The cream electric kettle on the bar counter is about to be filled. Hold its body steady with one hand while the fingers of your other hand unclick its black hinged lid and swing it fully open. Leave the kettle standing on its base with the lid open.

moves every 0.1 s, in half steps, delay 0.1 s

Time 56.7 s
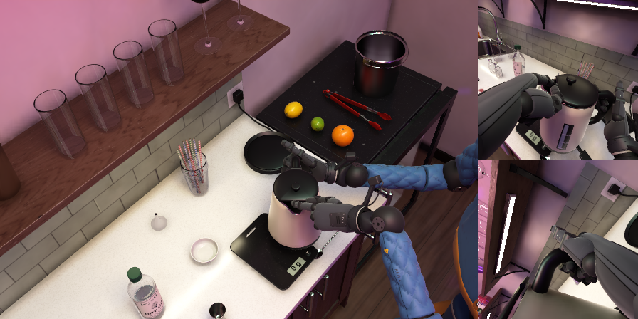C551 R515772460418479447445504584000t569595579i524534568m506535558r487539562e644792464 L538763426491570571599499513000t535422594i530386619m506460565r487462560e591758325

L506466511504504501500i499508503e482470500
L507462517507504501500e483472501
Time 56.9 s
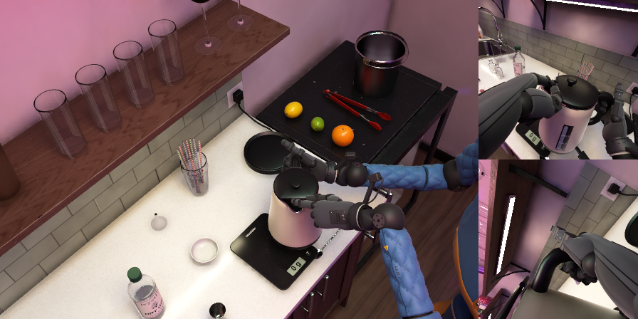C551 R515771460418479447445505583000t569595579i524534567m506535558r487538562e644792464 L538761426491570571599499514000t535422594i530388620m506460565r487462560e589755325

L509460523510506501500e483470504
L512458532514506502500i499507502e483468507
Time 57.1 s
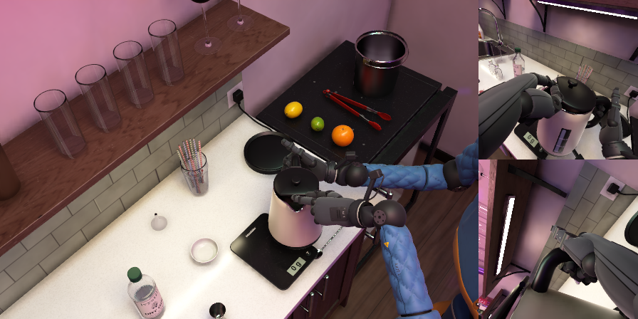C551 R515772460418479447445505583000t569595579i524534567m506535558r487538562e644792464 L538757427490567573599499514000t535422594i530389620m506460565r487462560e588752325

L511458533517506502500e486468507
R502492486 L511462539518506500500i499508503e488470511
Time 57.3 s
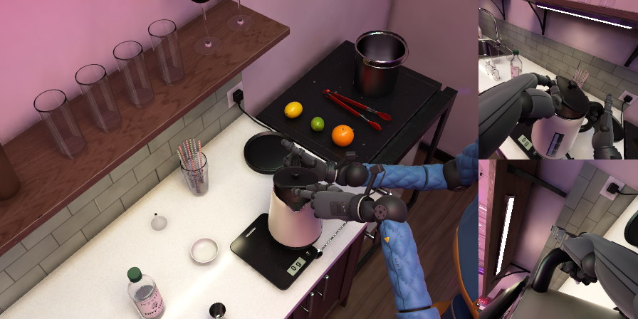C551 R515772461418479447445505583000t569595579i524534568m506535558r487538561e644792464 L538752430489563577599500515000t535422594i530387619m506460565r487462560e586749325

L513470543518506500500e490472515
L512478545517506499500e490474518
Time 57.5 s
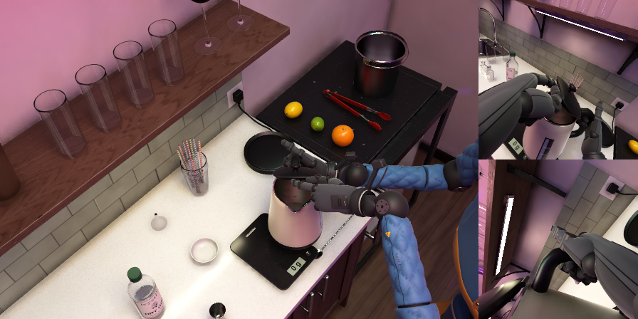C551 R516773460418479447445505583000t569595579i524534568m506535558r487538561e644792463 L538747434488557581599500515000t535422594i530386619m506460565r487462560e585746327

L507480541516506500500e491474519
L505478531513504501500i500498499e493474515
